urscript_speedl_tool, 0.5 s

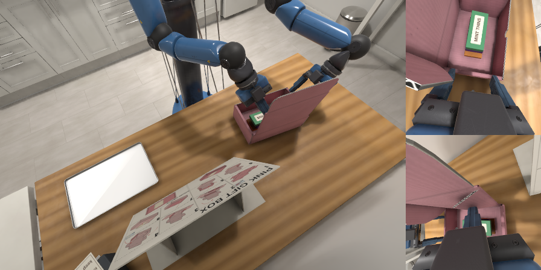R 183 530 373, 55 75 -37, -82 38 -44, 0. L 351 607 497, -52 83 -19, -34 0 94, 80. Base. Camera 692, -6 87 48, 100 6 0

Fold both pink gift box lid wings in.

speedl(in_tool([-0.016, 0.017, -0.031, 0.05, -0.11, 0.05]), a=5) # right
rq_move(254) # right
speedl(in_tool([0.000, 0.000, 0.000, 0.00, 0.00, 0.00]), a=5) # left
rq_move(37) # left
set_base([0.000, 0.000, 0.000])
